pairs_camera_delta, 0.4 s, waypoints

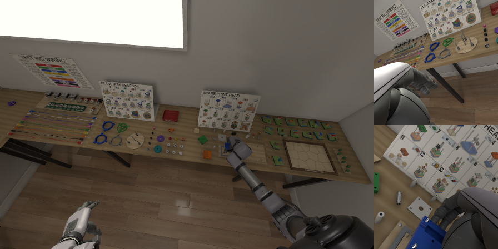R 294 152 923, 1 53 85, 11 -85 52, 53, tips 15 13 124, 24 81 126, 5 81 125, -14 80 122, -34 75 109. L -380 394 567, 0 53 85, 47 75 -47, 96, tips 15 12 123, 26 -105 124, 5 -106 125, -16 -106 122, -40 -102 103. Base. Head -28 58. Camera 961, 0 -53 -85

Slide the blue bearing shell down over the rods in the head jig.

R: position x=+0 y=+13 z=+22 grip=-15 thumb thumb_x=+1 thumb_y=+18 thumb_z=-3 index index_x=-1 index_y=-10 index_z=-1 middle middle_x=+0 middle_y=-5 middle_z=-1 ring ring_x=+1 ring_y=-3 ring_z=+0 little little_x=+0 little_y=+0 little_z=+0 | L: position x=-1 y=+0 z=+0 | base forward=+0 left=+0 turn_left=+0.0 | head pan=+0.4 tilt=+0.1
